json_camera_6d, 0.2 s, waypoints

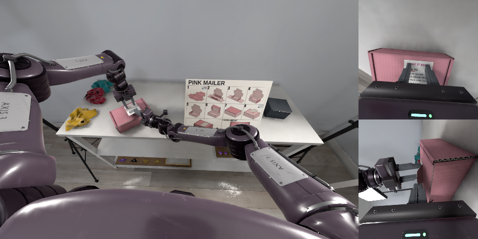R -245 -44 689, -83 -38 41, 8 65 76, 0. L -304 -91 737, -3 56 82, 82 -46 34, 35. Base. Head 9 53. Camera 611, 0 -60 -80
{"right": {"position": [-0.245, -0.044, 0.689], "rotation": [0.557, -0.659, 0.505, 0.079, 0.648, 0.758], "gripper": 0.000}, "left": {"position": [-0.304, -0.091, 0.737], "rotation": [-0.573, -0.685, 0.451, 0.820, -0.461, 0.341], "gripper": 0.035}, "base": [0.000, 0.000, 0.000], "head": [0.152, 0.918]}

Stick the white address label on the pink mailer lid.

{"right": {"position": [-0.245, -0.045, 0.690], "rotation": [0.557, -0.662, 0.502, 0.088, 0.648, 0.757], "gripper": 0.014}, "left": {"position": [-0.304, -0.088, 0.740], "rotation": [-0.573, -0.684, 0.452, 0.819, -0.459, 0.344], "gripper": 0.036}, "base": [0.000, 0.000, 0.000], "head": [0.151, 0.918]}
